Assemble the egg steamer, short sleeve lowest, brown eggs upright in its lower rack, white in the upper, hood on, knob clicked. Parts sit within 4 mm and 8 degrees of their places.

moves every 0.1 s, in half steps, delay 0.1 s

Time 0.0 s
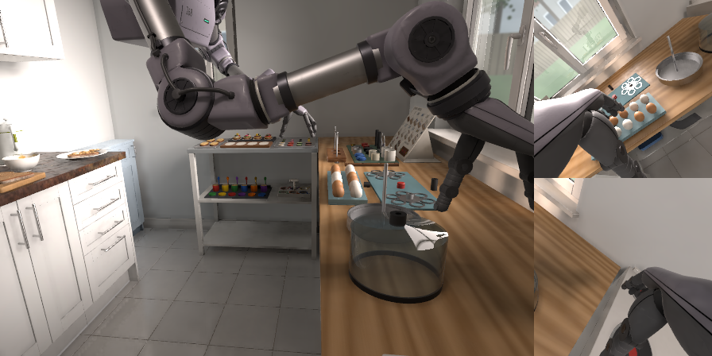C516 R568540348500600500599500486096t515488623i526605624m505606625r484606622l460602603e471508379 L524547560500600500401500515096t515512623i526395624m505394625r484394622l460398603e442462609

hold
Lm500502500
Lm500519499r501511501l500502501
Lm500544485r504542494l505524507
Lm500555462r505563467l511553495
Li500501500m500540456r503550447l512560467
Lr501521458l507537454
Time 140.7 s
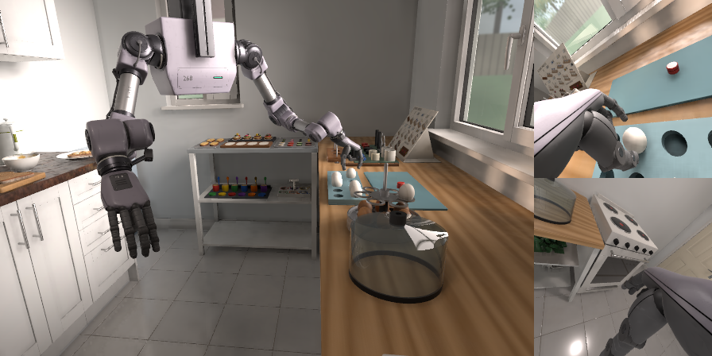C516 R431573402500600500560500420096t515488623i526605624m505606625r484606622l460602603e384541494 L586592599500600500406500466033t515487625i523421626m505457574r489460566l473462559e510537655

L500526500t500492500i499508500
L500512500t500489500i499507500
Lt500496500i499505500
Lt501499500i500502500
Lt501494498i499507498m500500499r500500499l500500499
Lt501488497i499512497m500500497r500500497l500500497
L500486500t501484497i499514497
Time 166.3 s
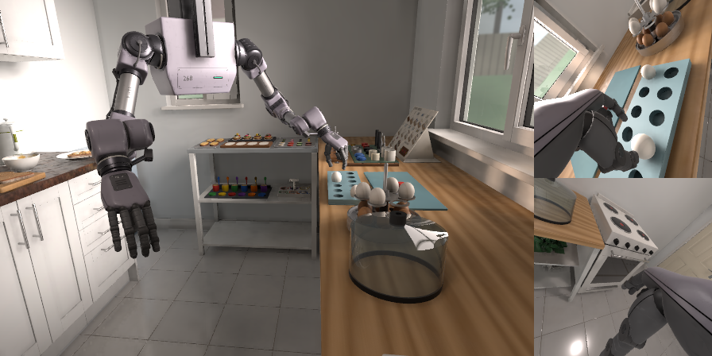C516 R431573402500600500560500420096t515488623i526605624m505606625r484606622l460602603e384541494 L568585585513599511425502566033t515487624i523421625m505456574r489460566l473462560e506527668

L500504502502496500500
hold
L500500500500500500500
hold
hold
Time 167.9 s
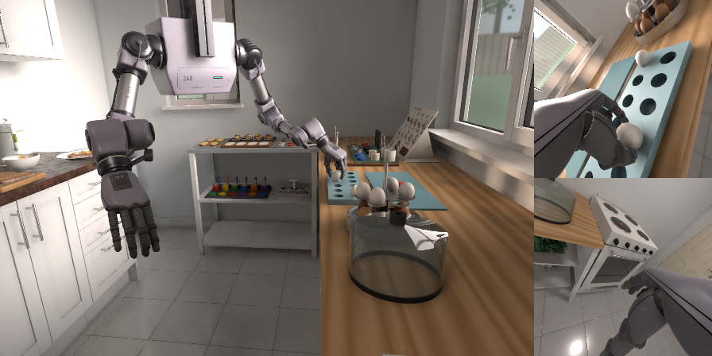C516 R431573402500600500560500420096t515488623i526605624m505606625r484606622l460602603e384541494 L568595585513598512424503564023t515481624i523428626m505456572r489460565l473462558e498536663

L500484500t501484497i499514497m500500497r500500497l500500498
L502468498t502484497m500500497r500500497l500500498
L503460490500504500500m500500497l500500498
L502460474500510500500t503485497i499515496m500500497r500500497l500500498
L503462444498514500500
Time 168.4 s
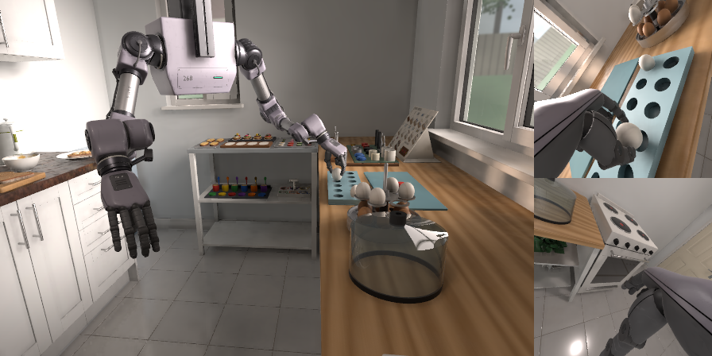C516 R431573402500600500560500420096t515488623i526605624m505606625r484606622l460602603e384541494 L568589584513598511425503566022t514479624i523428626m505456568r489460560l473462555e502533665

L507464414498518500500m500500497r500499497l500499498
L509468396498520500500
L507470392498520500500
L507472390498520498500m500499498r500499499l500499498
L507474390498522498500
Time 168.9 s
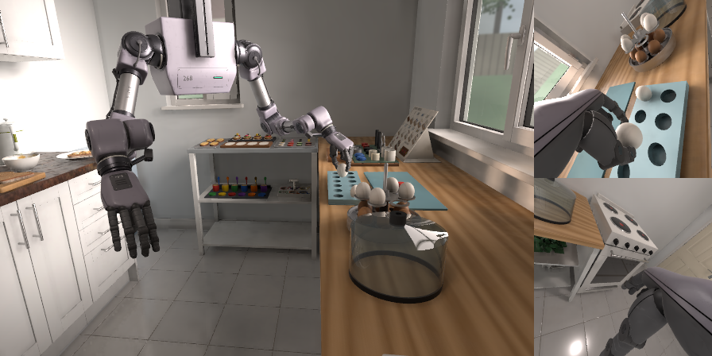C516 R431573402500600500560500420096t515488623i526605624m505606625r484606622l460602603e384541494 L570580560515599507437504578022t514479624i523429625m505456564r488459557l473461553e500549637

L507474390498522498500
L509474390498522498500
L509474390496522498500
L507474390496522498500
L507474392498522498500
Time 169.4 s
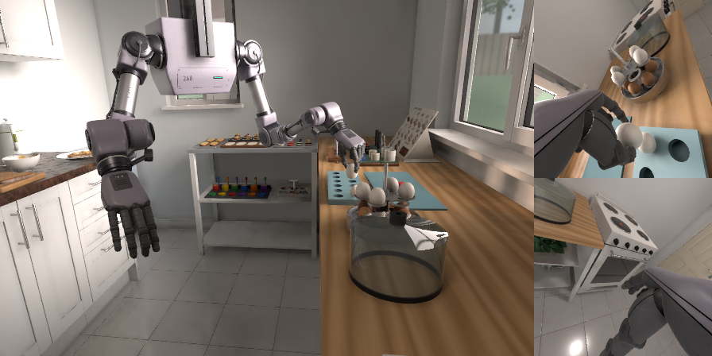C516 R431573402500600500560500420096t515488623i526605624m505606625r484606622l460602603e384541494 L572574531518598502454507588022t514479624i523429625m505455563r488458556l472461551e500554604

L507474390498522498500t504485497r500499499l500499500
L507474392496522498500
L507474390496522498500
L507478396496522498500
L506484410498520498500
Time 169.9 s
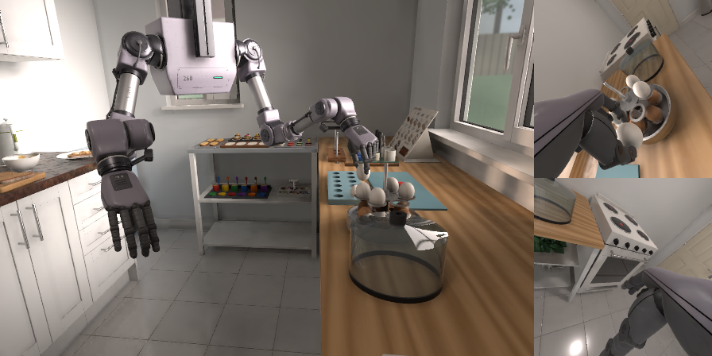C516 R431573402500600500560500420096t515488623i526605624m505606625r484606622l460602603e384541494 L574567502520598496473509596023t515480624i523429625m505455563r488457555l472460551e504546577

L505496440498516498500
L503502466498510498500
L501504486498506500500
hold
hold
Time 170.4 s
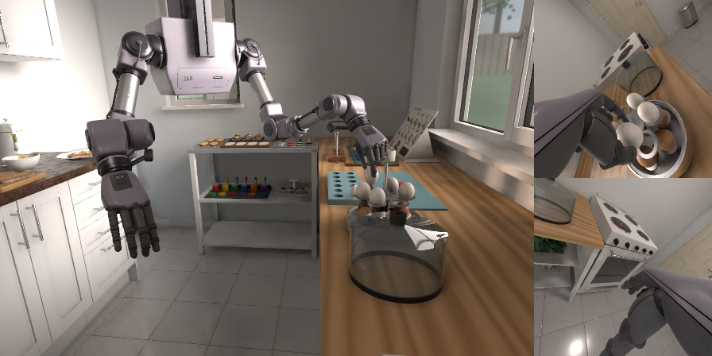C516 R431573402500600500560500420096t515488623i526605624m505606625r484606622l460602603e384541494 L574566490520598493483511598023t515480624i523429625m505455563r488457555l472460551e506542571

hold
hold
hold
L500516502
L500530502
L498538502
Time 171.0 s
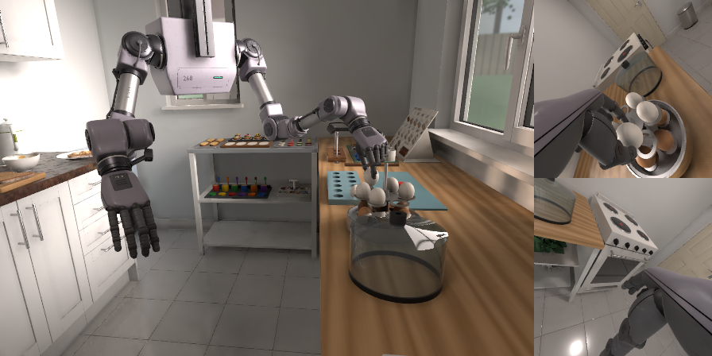C516 R431573402500600500560500420096t515488623i526605624m505606625r484606622l460602603e384541494 L574570491520598493483511598023t515480624i523429625m505455563r488457555l472460551e506542572

L500534500
L500530500
L500522502t501489498i499511498
L500512502t501496499i500504499
L500506500t500501500i500499500
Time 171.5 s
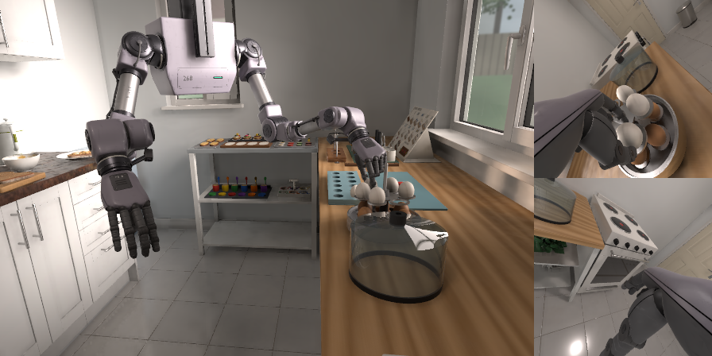C516 R431573402500600500560500420096t515488623i526605624m505606625r484606622l460602603e384541494 L574576491520598493483511598023t515480624i523428626m505455563r488457555l472460551e505543573

hold
Li500499500
Lt500501500
Lt500503500i500497500
Lt501507500i501494500m500501503r500501503l500501502
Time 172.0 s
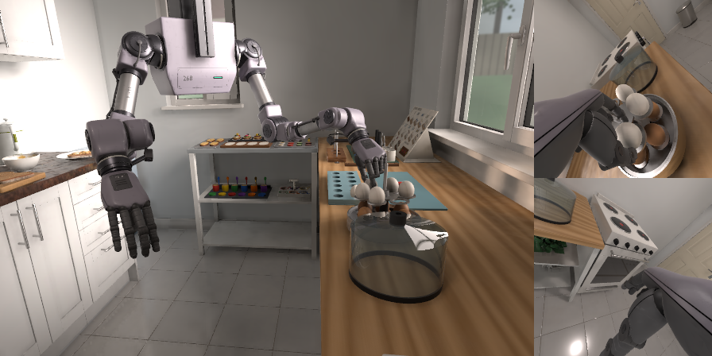C516 R431573402500600500560500420096t515488623i526605624m505606625r484606622l460602603e384541494 L574576491520598493483511598027t515482624i523426626m505455563r488457555l472460551e505543573

Lt500505500m500501506r500501505l500501504
Lr500501506l500501504
Lm500500506r500501506l500501505
Lm500500506r500501505
Lr500501504l500501503
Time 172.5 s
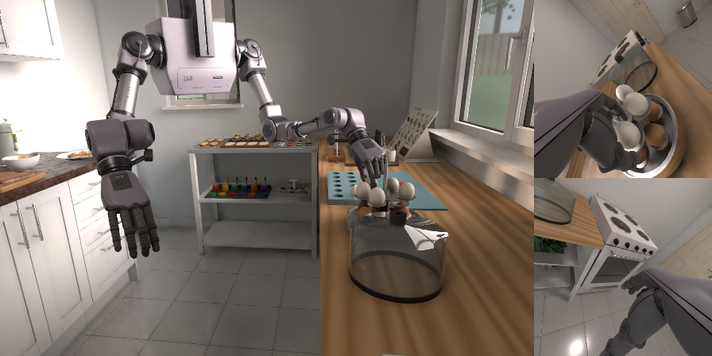C516 R431573402500600500560500420096t515488623i526605624m505606625r484606622l460602603e384541494 L574576491520598493483511598034t515487624i523420626m505456572r489459564l473461557e505543573

Lt500499500r500501502l500501502
hold
L500498500
L500484500
L500468500
L500456504500496498500
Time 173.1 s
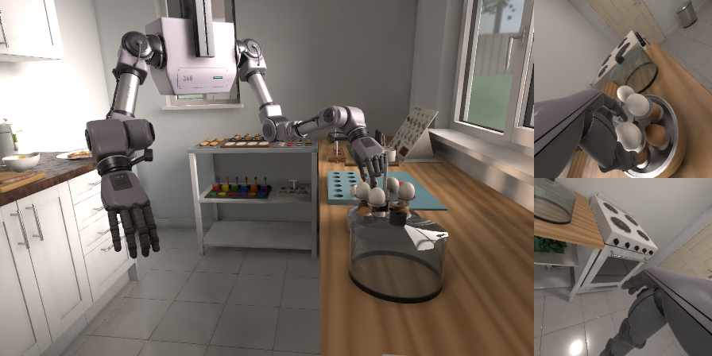C516 R431573402500600500560500420096t515488623i526605624m505606625r484606622l460602603e384541494 L574573491520598493483511598033t515487624i523420626m505456574r489460566l473462559e505543573

L501450514500494498500
L503458540502490498500
L506470567502484496500
L506486589504480496500
L507496603504478496500
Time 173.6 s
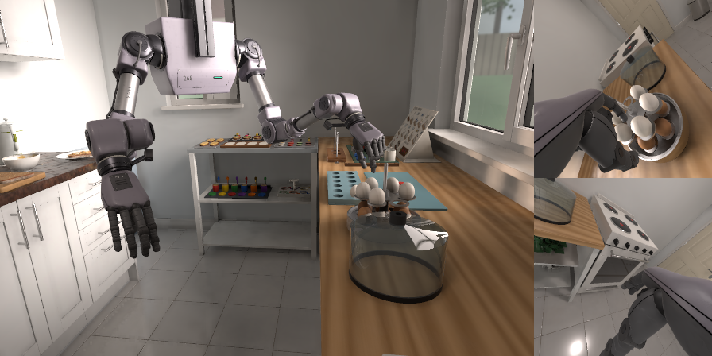C516 R431573402500600500560500420096t515488623i526605624m505606625r484606622l460602603e384541494 L575564504524597497472510596033t515487624i523420626m505456574r489460566l473462559e504547580

L509502607504478496500
L509506609504478496500
L509508607504480496500
L509510609506478497500
L509510609506478497500
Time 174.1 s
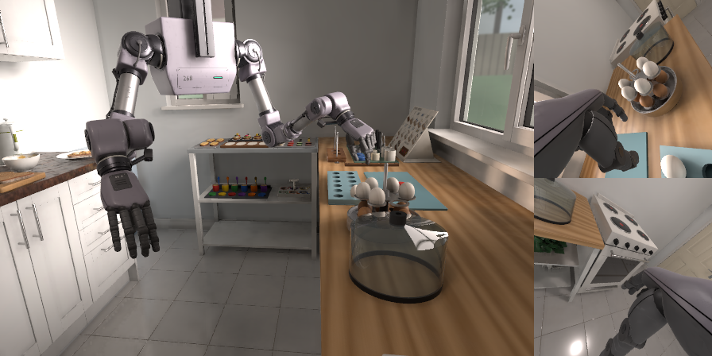C516 R431573402500600500560500420096t515488623i526605624m505606625r484606622l460602603e384541494 L578565532527596505455508589033t515487624i523420626m505456574r489460566l473462559e504552605

L509508605504480496500
L509508605504484496500
L508506599504486498500
L506502575502490498500
L504500547502494500500
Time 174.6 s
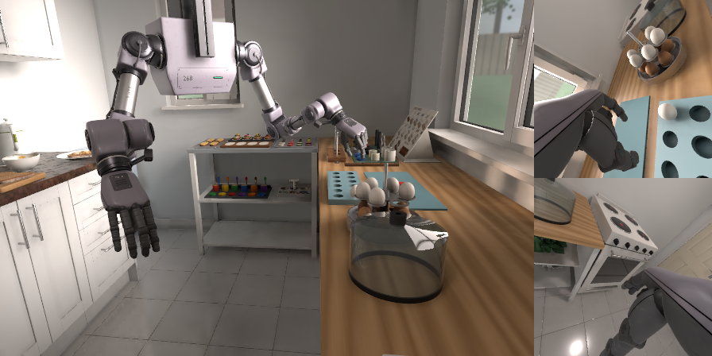C516 R431573403500600500560500420096t515488623i526605624m505606625r484606622l460602603e384541494 L580567558528595512443507582033t515487624i523420626m505456574r489460566l473462559e510546637

L502500522
hold
hold
hold
B503498500
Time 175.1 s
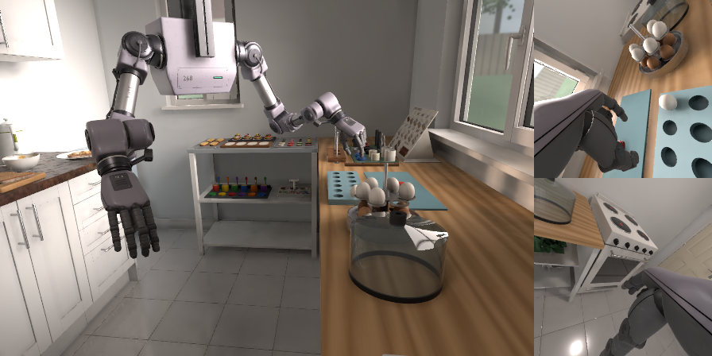C516 R431573402500600500560500420096t515488623i526605624m505606625r484606622l460602603e384541494 L580567561528595513442506581033t515487624i523420626m505456574r489460566l473462559e511544641

B510491500
B520480500
B530470500
B538463500
L500500496 B542459500
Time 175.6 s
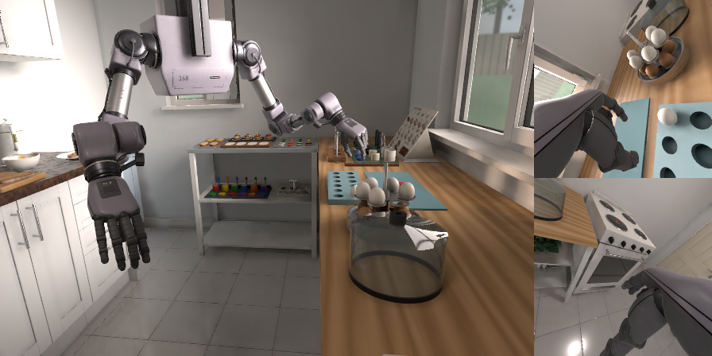C516 R429573386500600500560500420096t515488623i526605624m505606625r484606622l460602603e382541478 L578567545528595513442506581033t515487624i523420626m505456574r489460566l473462559e509544625

B544458500
B544458500
B540462500
B531469500
B523477500
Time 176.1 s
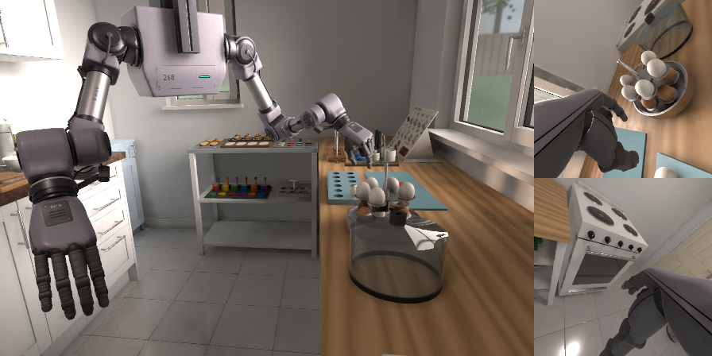C516 R426573357500600500560500420096t515488623i526605624m505606625r484606622l460602603e379541448 L574567515528595513442506581033t515487624i523420626m505456574r489460566l473462559e506544596

B513487500
hold
hold
hold
hold
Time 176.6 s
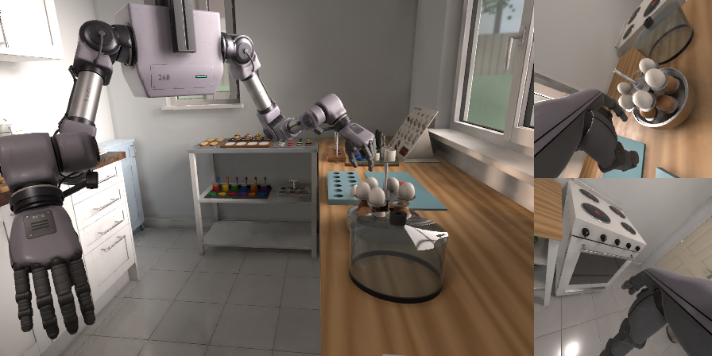C516 R425573353500600500560500420096t515488623i526605624m505606625r484606622l460602603e378541444 L574567512528595513442506581033t515487624i523420626m505456574r489460566l473462559e505544591

hold
hold
hold
L501510512
L502522528500496500500
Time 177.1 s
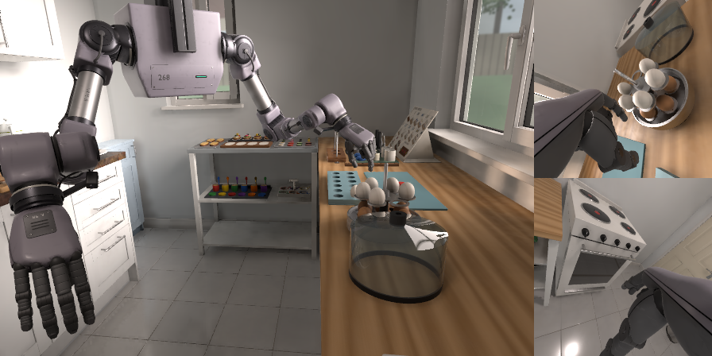C516 R425573353500600500560500420096t515488623i526605624m505606625r484606622l460602603e378541444 L574567512528595513442506581033t515487624i523420626m505456574r489460566l473462559e505543593

L505538557502490498500
L506552575504486496500
L507560583504484496500
L507562581504484498500
L505550559502488498500
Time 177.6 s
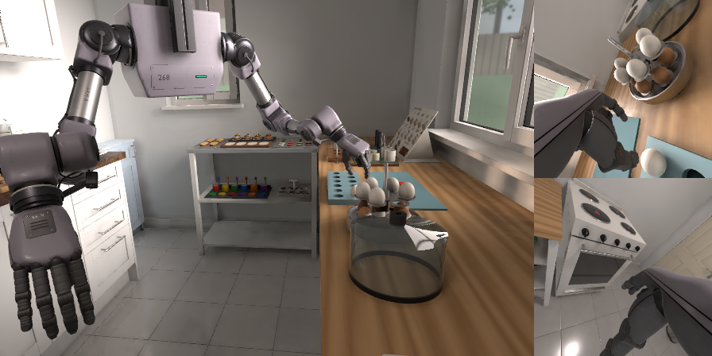C516 R425573353500600500560500420096t515488623i526605624m505606625r484606622l460602603e378541444 L575580530528594519433505574033t515487624i523420626m505456574r489460566l473462559e504534609

L503538534502492498500
L501520514
hold
hold
hold
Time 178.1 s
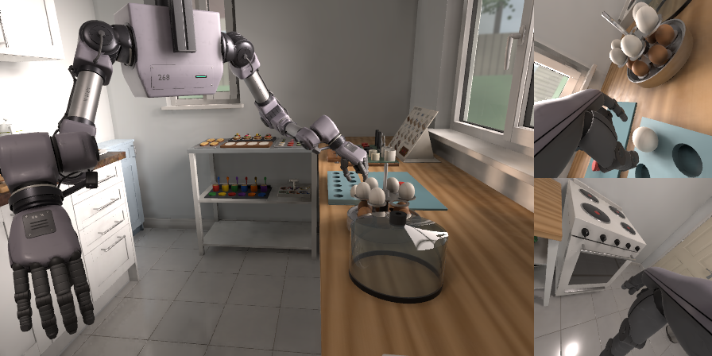C516 R425573353500600500560500420096t515488623i526605624m505606625r484606622l460602603e378541444 L576586535528594521430505571033t515487624i523420626m505456574r489460566l473462559e502533611

L498510498
L498520500
L498532500
L500538500t500499500i500502500
L500536500t500495500i500505500
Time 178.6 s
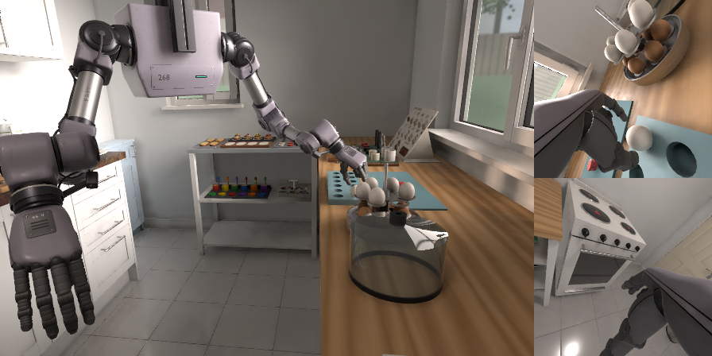C516 R425573353500600500560500420096t515488623i526605624m505606625r484606622l460602603e378541444 L576593535527594521430505571032t515486624i523421626m505456574r489460566l473462559e498537608

L500526500t500492500i499508500
L500512500t500489500i499510500
Lt500497500i500503500
Lt501494499i500506499m500500498r500500498l500500498
Lt501488497i499511497m500500497r500500497
Li499512497m500500497r500500497l500500497
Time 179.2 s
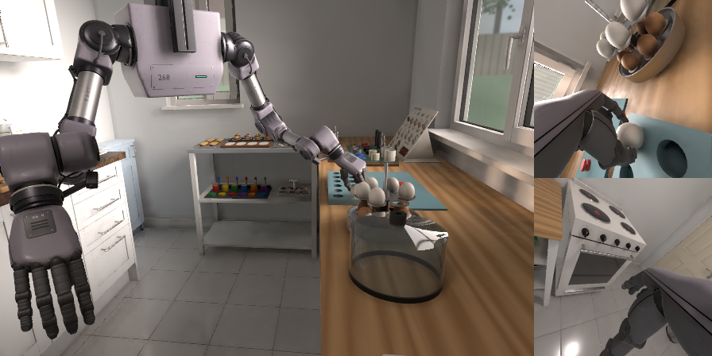C516 R425573353500600500560500420096t515488623i526605624m505606625r484606622l460602603e378541444 L576595535528594521430505571023t514480624i523428626m505456572r489460564l473462558e496539606

Lt502485497i499515496m500500497r500500497
Lm500500497r500500497l500500498
L502500502m500500497r500500497l500500498
Lm500500497r500500497l500500498
hold
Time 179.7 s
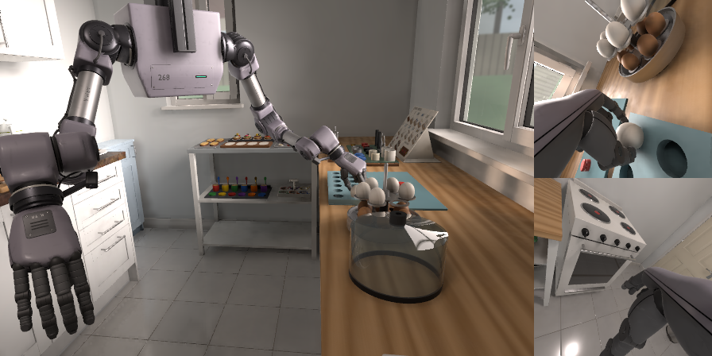C516 R425573353500600500560500420096t515488623i526605624m505606625r484606622l460602603e378541444 L576595535528594521430505571022t514480624i523429625m505456566r489460558l473462554e496539607

Li499514497m500500497r500499498l500499498
L500500500
L500492500m500500497r500499498l500499498
L500476500
L503456494
L507436487500500502500m500499499r500498499l500499499
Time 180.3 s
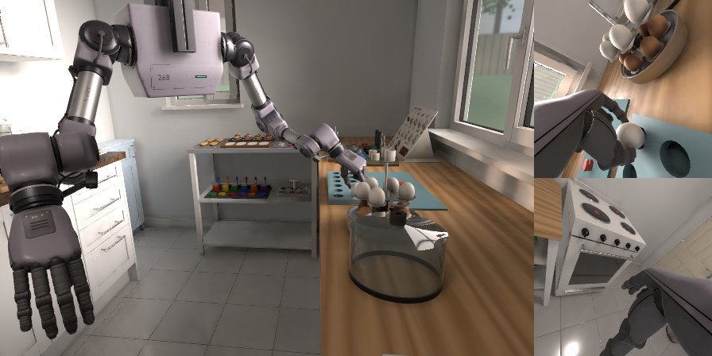C516 R425573353500600500560500420096t515488623i526605624m505606625r484606622l460602603e378541444 L576590535528594521430505571022t514480624i523429626m505456563r488459556l473461552e499537609

L513422469
L518416449500498502500
L522416432500498504500
L525422424
L525426420500500504500
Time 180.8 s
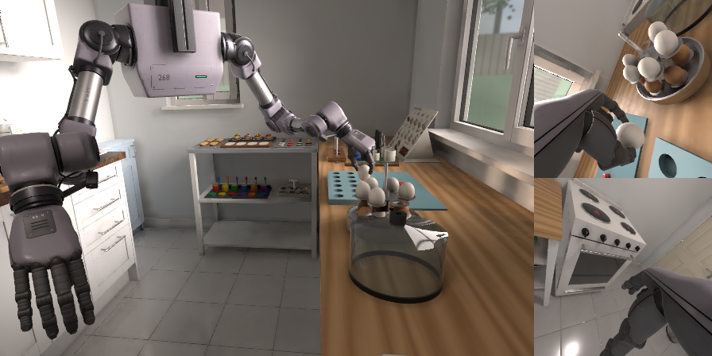C516 R425573353500600500560500420096t515488623i526605624m505606625r484606622l460602603e378541444 L581570522525595521429503571023t514480624i523429626m505455562r488457555l472460551e509539597

L523432418500498504500
L523436414
L522440412500498502500
L520444407
L518448405502500502500
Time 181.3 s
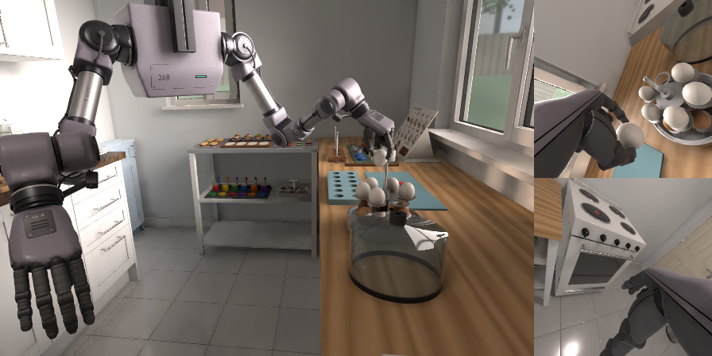C516 R425573353500600500560500420096t515488623i526605624m505606625r484606622l460602603e378541444 L586553499522595520428502570023t514480624i523429626m505455562r488457555l472460551e513546560

L514458403
L513464397502500500500
L509478398502500498500
L504494402504500498500t504485497l500499500
L497516415506502499500
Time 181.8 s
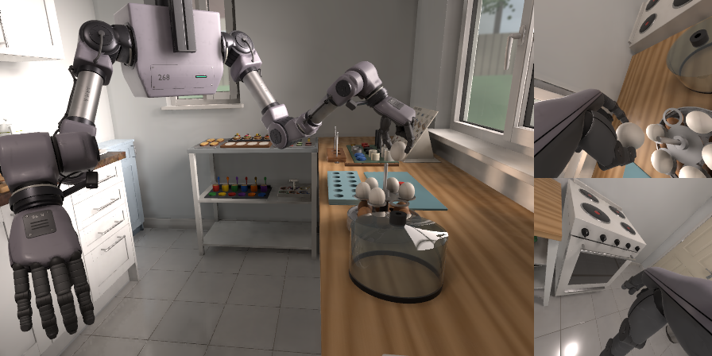C516 R425573353500600500560500420096t515488623i526605624m505606625r484606622l460602603e378541444 L589546473521595523428499570023t514480624i523429626m505455562r488457555l472460551e511539526

L493538435504502496500
L490564457504502496500
L488582477504502496500
L489582489504502496500
L492562497
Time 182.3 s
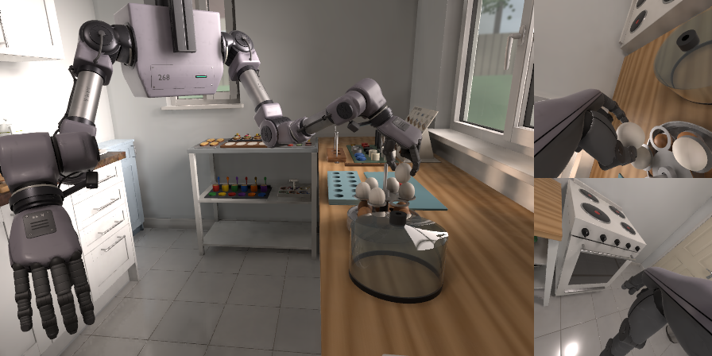C516 R425573353500600500560500420096t515488623i526605624m505606625r484606622l460602603e378541444 L587562462524593527430497571023t516480624i523429626m505455562r488457555l472459551e503539519

L498534502
L500514502
hold
L500500500
Lt501485497
L500508500
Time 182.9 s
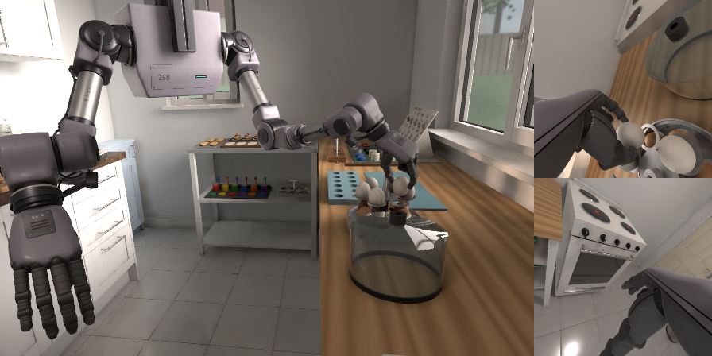C516 R425573353500600500560500420096t515488623i526605624m505606625r484606622l460602603e378541444 L586566462525593527430498571023t515480624i523429626m505455562r488457555l472459551e502541521

L500520500502502500500
L498530500
L498534500
L498532500
L500526500
